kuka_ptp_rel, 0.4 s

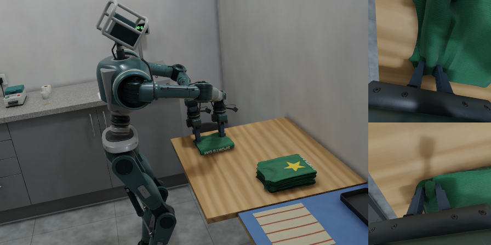R joints 80 6 -111 68 -91 72 64, 482 -25 20, -4 -10 -99, 1 -100 9, 26. L joints 71 12 -103 101 65 -73 94, 351 -32 25, 5 -8 -100, -1 -100 8, 25. Torso joints 453. Base. Camera -45 -1960 970, 16 91 -39, 97 -22 -11

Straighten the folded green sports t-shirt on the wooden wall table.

R: PTP_REL {A1 -0.08, A2 -0.02, A3 0.07, A4 -0.24, A5 0.16, A6 0.03, A7 -0.32}
R: GRIP(26.4)
L: PTP_REL {A1 -0.35, A2 -0.19, A3 -0.16, A4 -0.57, A5 -0.29, A6 0.30, A7 -0.20}
L: GRIP(26.3)
